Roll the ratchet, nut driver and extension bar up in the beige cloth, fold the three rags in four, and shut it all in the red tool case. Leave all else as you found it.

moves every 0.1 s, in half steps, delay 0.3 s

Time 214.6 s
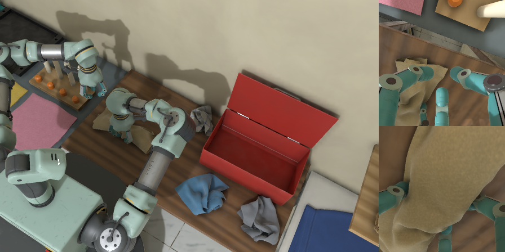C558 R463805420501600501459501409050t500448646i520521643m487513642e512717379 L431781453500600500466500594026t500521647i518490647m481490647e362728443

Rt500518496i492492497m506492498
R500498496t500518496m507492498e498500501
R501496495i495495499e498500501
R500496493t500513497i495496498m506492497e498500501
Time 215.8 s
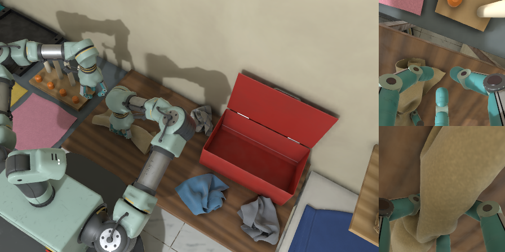C558 R462802420500600500459500409012t500477644i509504641m494506642e512715378 L431781453500600500466500594026t500521647i518490647m481490647e362728443

R501488497t500500501
R501492497t500500501m499500501
Ri501501501
hold
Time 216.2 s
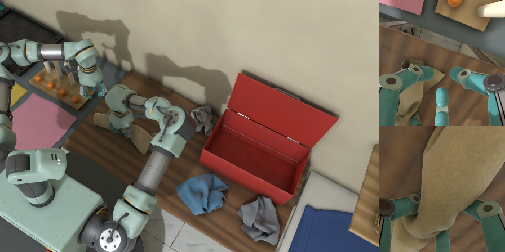C558 R462800420500600500459500409018t500474645i513507644m491506645e512713377 L431781453500600500466500594026t500521647i518490647m481490647e362728443

hold
Rm499500501
hold
hold
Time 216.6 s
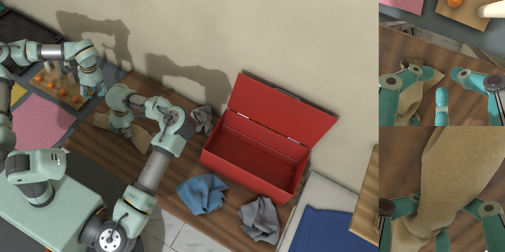C558 R462799420500600500459500409020t500474647i514508646m490506645e512713377 L431781453500600500466500594026t500521647i518490647m481490647e362728443

hold
hold
Ri501500501
hold
hold
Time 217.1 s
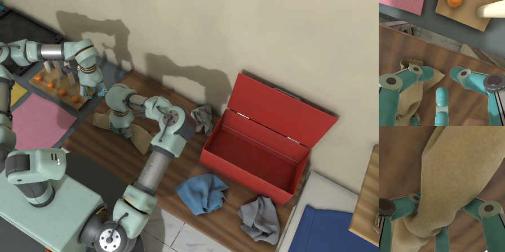C558 R462799420500600500459500409020t500474647i514508646m489507646e512713377 L431781453500600500466500594026t500521647i518490647m481490647e362728443

hold
hold
Rt500504499i496497498m504497498
Rt500509497i489493494m510494494
Rt500515494i482489489m517490489
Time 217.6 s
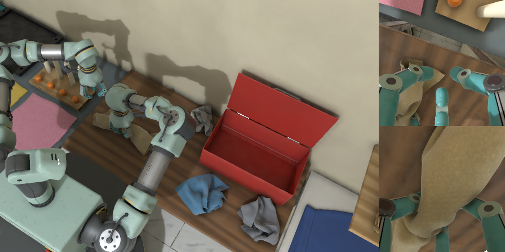C558 R462799420500600500459500409021t500474647i515509647m489507646e512713377 L431781453500600500466500594026t500521647i518490647m481490647e362728443

Rt500517492i481488487m518489487
Rt500515493i484490489
hold
hold
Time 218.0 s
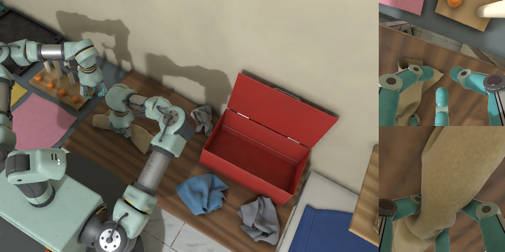C558 R462799420500600500459500409010t500478645i509505644m494503644e512713377 L431781453500600500466500594026t500521647i518490647m481490647e362728443

hold
hold
hold
hold
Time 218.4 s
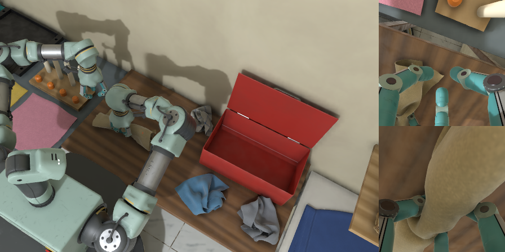C558 R462799420500600500459500409007t500481644i508504643m494502643e512713377 L431781453500600500466500594026t500521647i518490647m481490647e362728443

R501494497
R501492497
R501486497
R501480497m517492489
R501474497
R501472497t500511495
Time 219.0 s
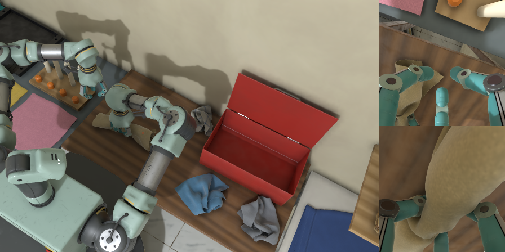C558 R462799420500600500459500409006t500482644i508504643m494502643e512713377 L431781453500600500466500594026t500521647i518490647m481490647e362728443

R501470497
R501466497
R501466497i483492490
R501466497m517492489
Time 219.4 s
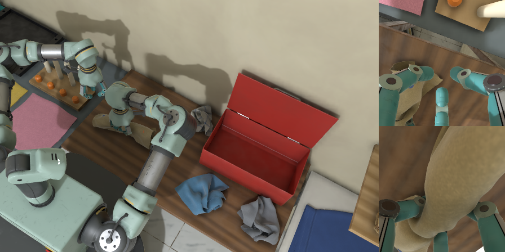C558 R462795420500600500459500409006t500483644i509503643m494501643e512711376 L431781453500600500466500594026t500521647i518490647m481490647e362728443

R501472497
R501474497t500511495
R501480497t500512495
R501484497m518492488
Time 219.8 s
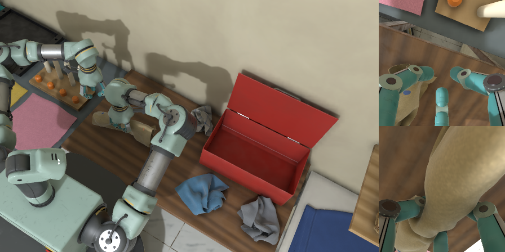C558 R462790420500600500459500409005t500483644i509503644m494501644e512708375 L431781453500600500466500594026t500521647i518490647m481490647e362728443

Ri482492489
Rt500512494
Rt500513494
hold
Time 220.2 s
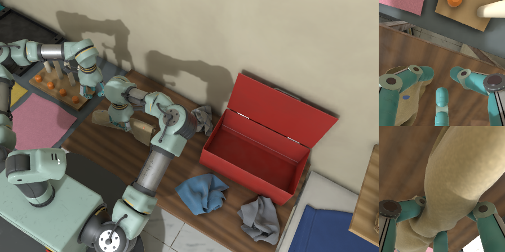C558 R463788420500600500459500409005t500483645i509503644m495501644e512707375 L431781453500600500466500594026t500521647i518490647m481490647e362728443

Rm519492488
hold
Ri481491488
Rm519491487
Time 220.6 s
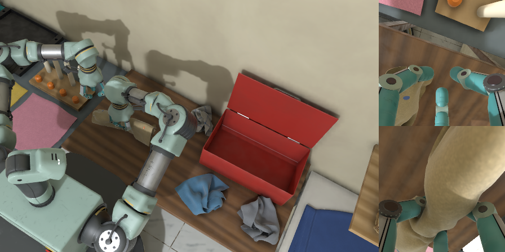C558 R463788420500600500459500409005t500484645i509503644m495501644e512707375 L431781453500600500466500594026t500521647i518490647m481490647e362728443

hold
Rt500513493
hold
hold
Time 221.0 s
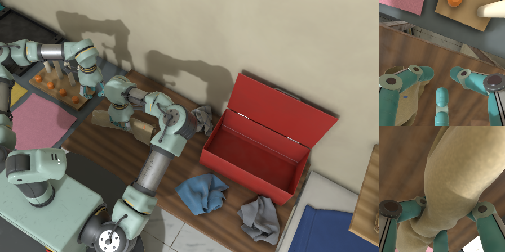C558 R463788420500600500459500409005t500484645i509503645m495500645e512707375 L431781453500600500466500594026t500521647i518490647m481490647e362728443

hold
R502490496
R504484495
R510474494
R515468494
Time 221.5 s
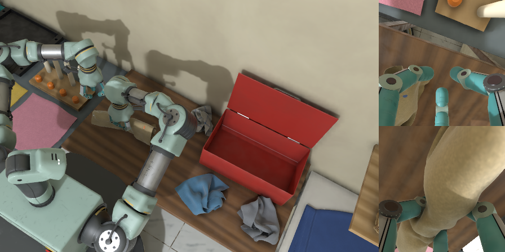C558 R463788420500600500459500409005t500484645i509503645m495500645e512707375 L431781453500600500466500594026t500521647i518490647m481490647e362728443

R522456489e512478481
R526448489e514472476
R531438486e516468472
R534434487500502500500e518470471
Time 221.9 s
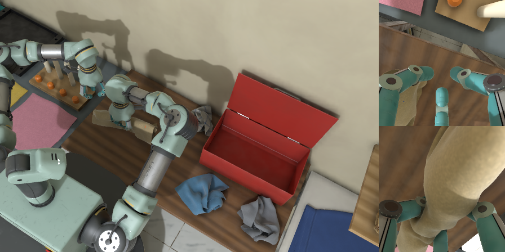C558 R464785420500600500459500409005t500484645i509502645m495500645e513704372 L431781453500600500466500594026t500521647i518490647m481490647e362728443

R534430487e518470468
R536430486e516470468
R536432486e516472468
R538434486e516474468
